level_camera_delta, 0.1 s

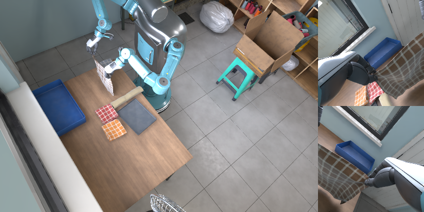R -293 1242 1074, -4 99 -13, -81 -11 -57, 0, tips 17 43 125, 16 54 126, 4 46 123. L -166 1243 894, -13 99 1, 81 10 57, 0, tips 15 -38 125, 23 -49 125, 5 -46 125. Base. Camera 1505, 12 87 48, 99 -13 0

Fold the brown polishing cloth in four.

R500500500t500522490i503482493m501498498 L500500500t502477491i496515493m500504497
